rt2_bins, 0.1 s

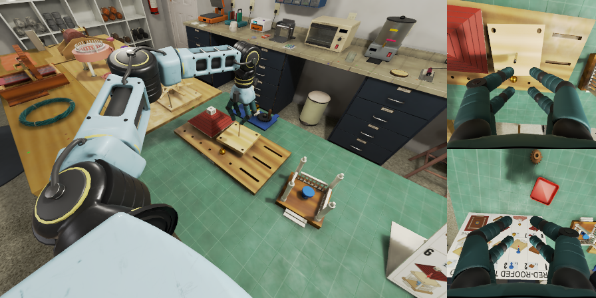R 379 -368 320, 0 0 -100, -17 99 0, 26, tips 19 -22 131, 19 21 131, -19 22 131, -19 -21 131. L 548 375 182, 0 -1 -100, 9 -100 1, 22, tips 18 20 131, 19 -19 131, -19 -19 131, -19 19 131. Base. Camera 111 55 590, 49 46 -74, 68 -73 0

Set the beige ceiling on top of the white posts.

0 128 128 128 128 128 128 196 128 128 128 128 128 128 128 128 128 128 128 128 128 128 124 128 128 128 204 128 128 128 128 128 128 128 128 128 128 128 128 128 128 128
